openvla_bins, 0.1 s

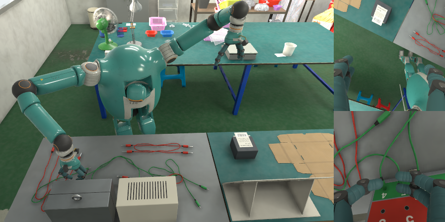R -438 325 1086, -2 81 58, 100 6 -6, 20, tips 0 -19 130, 12 18 131, -12 18 131. L 304 -251 1115, -2 76 65, -89 28 -35, 126, tips 0 75 145, 12 -74 147, -12 -74 147. Base. Camera 1052, 2 -76 -65

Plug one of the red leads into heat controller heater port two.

145 125 133 127 151 149 39 128 128 128 128 128 128 128 128 128 128 128 128 128 128 128 255 128 128 128 128 128 128 128 128 128 128 128 128
